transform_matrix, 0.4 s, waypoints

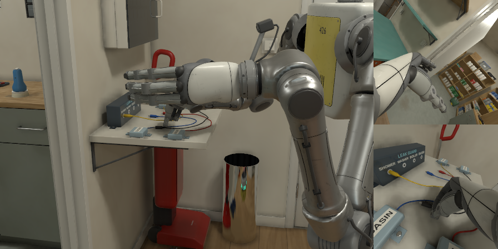R 529 -488 16, 37 -6 -93, -16 -99 0, 0, tips 19 45 122, 20 57 123, 7 47 77, -11 44 68. L 546 324 364, 70 -70 -9, -71 -71 2, 104, tips 9 10 133, 25 -112 135, 6 -113 135, -11 -113 131. Base. Camera 542 1024 489, -6 -95 -30, -100 7 -1
right matrix: 0.915 -0.157 0.371 0.529 -0.147 -0.988 -0.056 -0.488 0.375 -0.003 -0.927 0.016; gripper: 0.000; thumb: 0.019 0.045 0.122; index: 0.020 0.057 0.123; middle: 0.007 0.047 0.077; ring: -0.011 0.044 0.068
left matrix: 0.081 -0.706 0.703 0.546 -0.052 -0.708 -0.705 0.324 0.995 0.021 -0.095 0.364; gripper: 0.104; thumb: 0.009 0.010 0.133; index: 0.025 -0.112 0.135; middle: 0.006 -0.113 0.135; ring: -0.011 -0.113 0.131
base: 0.000 0.000 0.000

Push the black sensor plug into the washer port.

right matrix: 0.915 -0.161 0.370 0.554 -0.150 -0.987 -0.058 -0.509 0.374 -0.003 -0.927 0.054; gripper: 0.001; thumb: 0.019 0.053 0.119; index: 0.021 0.049 0.120; middle: 0.007 0.047 0.075; ring: -0.011 0.044 0.067
left matrix: 0.080 -0.706 0.703 0.546 -0.052 -0.708 -0.705 0.324 0.995 0.019 -0.093 0.365
